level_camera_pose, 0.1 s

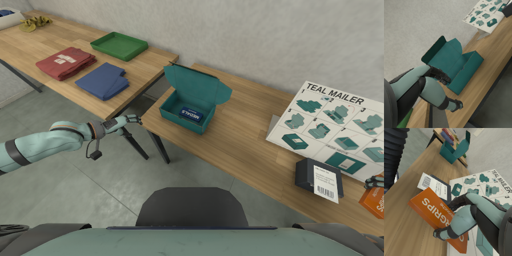R 620 473 41, 1 100 -1, -58 1 82, 50, tips 12 7 105, 18 70 105, 3 70 105. L -236 445 279, 28 92 28, -65 40 -64, 51, tips 13 -7 105, 18 -71 106, 4 -71 105. Base. Head 0 52. Camera 596, 0 84 54, 100 0 0
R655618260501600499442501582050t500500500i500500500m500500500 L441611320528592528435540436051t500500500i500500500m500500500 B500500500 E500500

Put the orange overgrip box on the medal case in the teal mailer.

R655618260500600500442500582035t501518498i500489499m500494499
